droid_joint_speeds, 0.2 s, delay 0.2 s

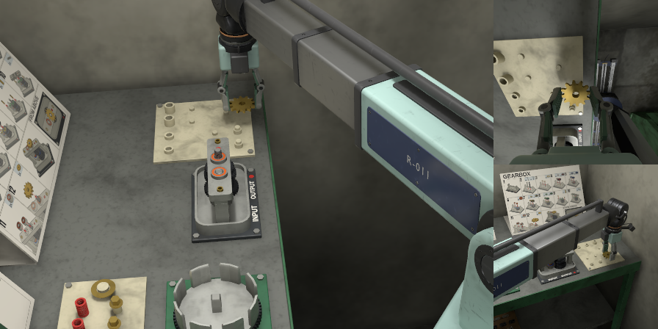R joints 29 86 159 159 0 -86 24, 727 -380 60, 0 0 -100, -80 -60 0, 48. Torso joints 715. Base. Camera -43 654 934, 47 -63 -62, -83 -56 -5

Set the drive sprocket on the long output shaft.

[-0.15, 0.16, -0.070, -0.070, 0.00, -0.16, 0.15, 0.61, 0.000, 0.000, 0.000, 0.00]
